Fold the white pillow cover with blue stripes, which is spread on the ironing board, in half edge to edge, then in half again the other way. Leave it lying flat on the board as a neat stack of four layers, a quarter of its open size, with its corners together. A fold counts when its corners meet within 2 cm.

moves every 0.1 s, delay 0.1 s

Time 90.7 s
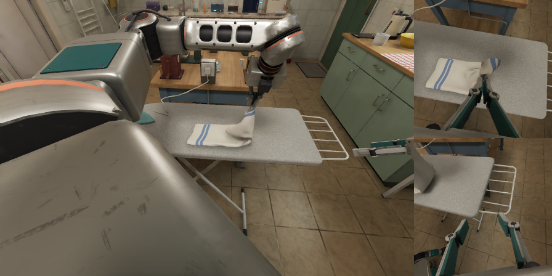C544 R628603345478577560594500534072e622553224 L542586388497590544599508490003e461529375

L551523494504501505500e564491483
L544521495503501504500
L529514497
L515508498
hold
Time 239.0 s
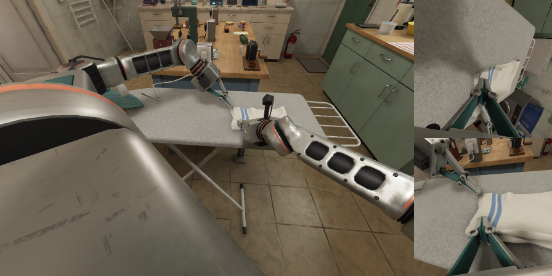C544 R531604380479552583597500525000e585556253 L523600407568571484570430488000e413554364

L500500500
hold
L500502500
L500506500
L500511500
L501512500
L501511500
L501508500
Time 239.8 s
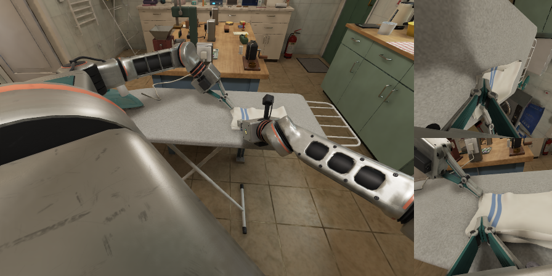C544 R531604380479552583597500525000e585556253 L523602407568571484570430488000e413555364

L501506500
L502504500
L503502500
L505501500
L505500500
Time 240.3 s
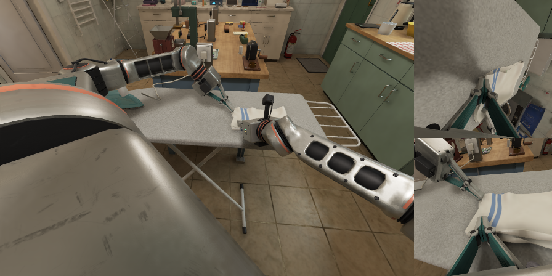C544 R531604380479552583597500525000e585556253 L523605407568571484570430488000e413556365

L506500500
hold
L503500501
hold
hold
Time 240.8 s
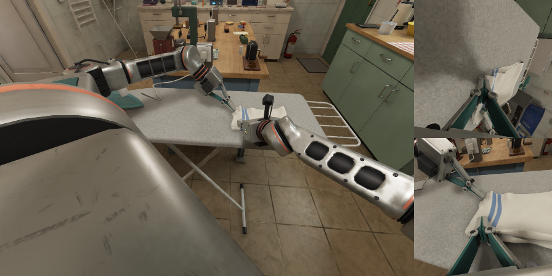C544 R531604380479552583597500525000e585556253 L525605407568571484570430488000e415557365

hold
L500499500
L500496500
L500493500
L499489500
L496486499
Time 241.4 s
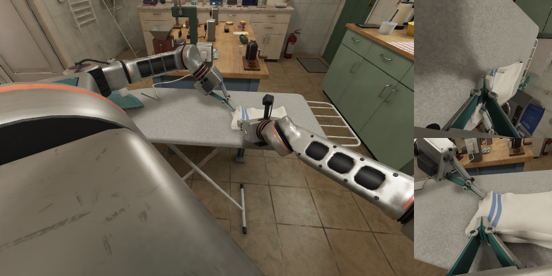C544 R531604380479552583597500525000e585556253 L525603407568571484570430488000e415556365

L494483499
L494486500
hold
hold
hold
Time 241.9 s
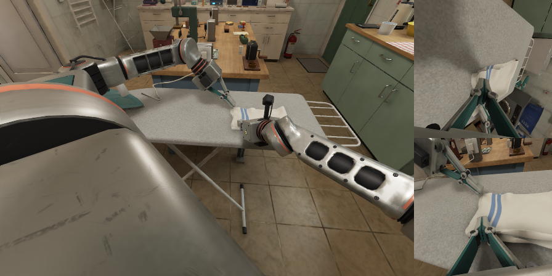C544 R531604380479552583597500525000e585556253 L524598407568571484570430488000e413554365

L500500500
hold
R500498500 L500498500
R500492500 L499494500
R501483499 L497486500
R502471497 L494478500
R508462492498501499520 L490470501501499501520
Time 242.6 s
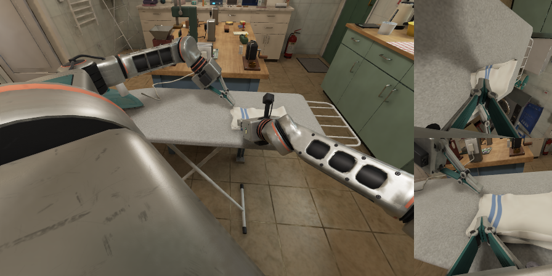C544 R531602380479552583597500525000e585555253 L523597407568571484570430488000e413554365

R515456485496501499500 L486465502504498503500
R523454479494502499540 L482462503506497506540
R527454474494503499500 L479461502508496507500
R529456473493503498523e526454482 L479463502508495508522
R528459474493503498500e523456481 L479466503508495508500
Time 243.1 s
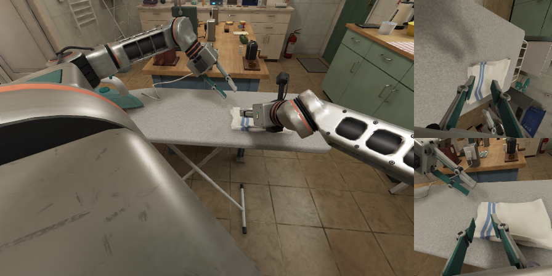C544 R537586375481556581597500523040e593542250 L518583408565575490574434487040e409548364

R524464478494502498500e517460484 L482471502507496507500
R520471481495502499500e514469485 L485476502506497506500
R514479486e509479490 L490483501504498504500
R508488492497501500500e505489494 L494490501
hold
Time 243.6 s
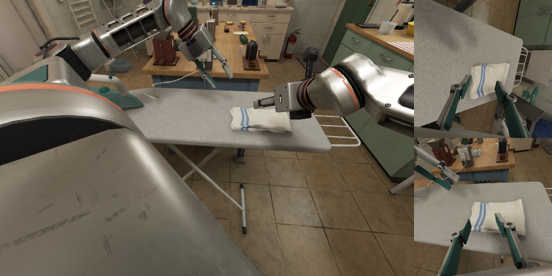C544 R546572366485562577598500519060e600527243 L511572409559581501580442485060e406544362

R501499500499500500500
hold
hold
hold
hold
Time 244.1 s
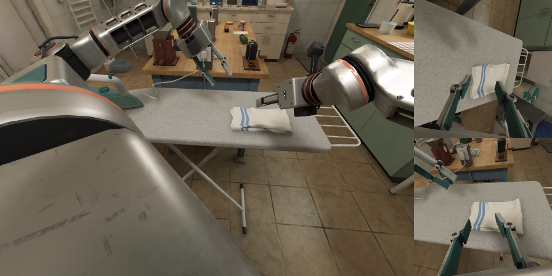C544 R547570365485563576598500519060e601526243 L510570409558581501581443485060e406543362

hold
hold
hold
hold
hold
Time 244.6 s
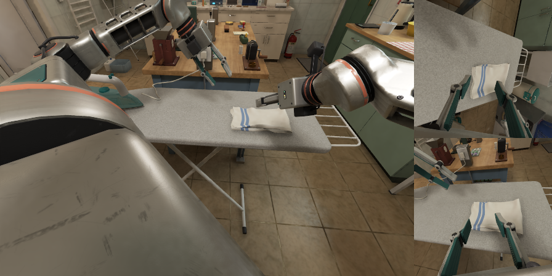C544 R547570365485563576598500519060e601526243 L510570409558581501581443485060e406543362

hold
hold
hold
hold
hold
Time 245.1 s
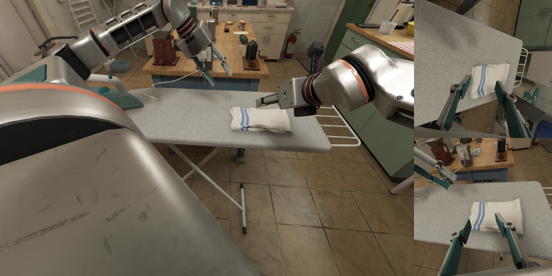C544 R547570365485563576598500519060e601526243 L510570409558581501581443485060e406543362

done
